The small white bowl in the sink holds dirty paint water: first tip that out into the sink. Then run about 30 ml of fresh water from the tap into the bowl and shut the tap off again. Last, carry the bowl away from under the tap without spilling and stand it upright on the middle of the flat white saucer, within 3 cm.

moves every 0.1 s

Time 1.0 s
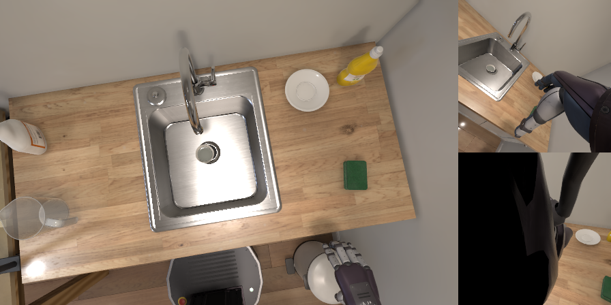C584 R553655207500600500484500599081t513490603i518589604m503590605r489590602l476588586e585629125

R498500501
R499500501
R500501504500501501500
R502504509500502504500e506508507
R505508515501503507500e511515513
R507513522501504509500e515522519
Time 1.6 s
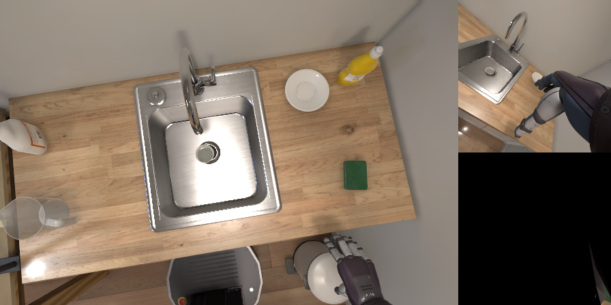C584 R555657210493600501487498599081t513490603i518589604m503590605r489590602l476588586e587632128

R508517528500504511500e516524524
R506523535499505513500e516528531
R503529540498506514500e516533537
R499537546497507514500e514537544
R493543550496506513500e510538550
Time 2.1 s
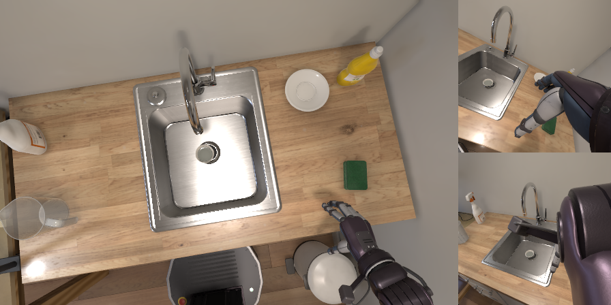C584 R556668226474596499495499600081t513490603i518589604m503590605r489590602l476588586e594646144

R484550554494506512500e505540556
R474555555493505510500e498538561
R464559555492504507500e490537564
R454561553492502504500e483533567
R445562549492501501500e475529566
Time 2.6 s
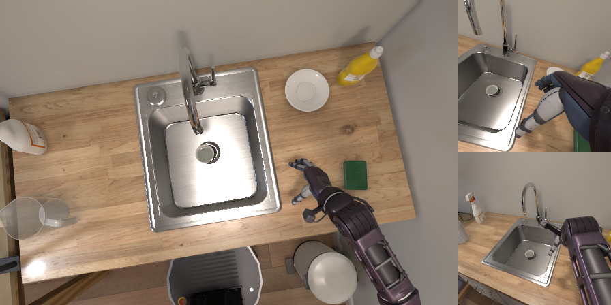C584 R543695252458590490501512599081t513490603i518589604m503590605r489590602l476588586e592664174

R437560544494500497500e466524567
R432556538496498494500e460519563
R430551532498496491500e454514559
R432545526501495489500e451508553
R435539521503494488500e449505546
